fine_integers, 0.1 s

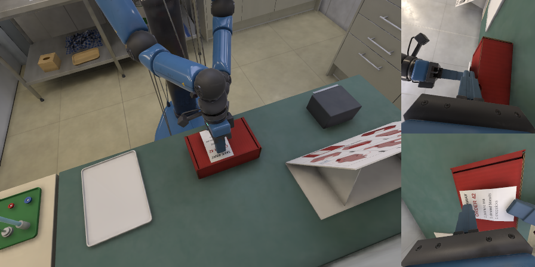R 613 -7 923, 24 0 -97, -97 1 -24, 0. L 521 -5 906, 86 -51 0, 0 0 -100, 0. Base. Camera 931 -119 1514, -55 10 -83, 32 94 -10
61300,-734,92325,-20824,20997,-2605,0,52125,-520,90643,-9085,15876,-15889,34,0,0,0

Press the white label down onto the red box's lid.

61315,-734,90591,-20804,20984,-2610,0,52135,-536,90613,-9103,15880,-15890,0,4,-11,-3
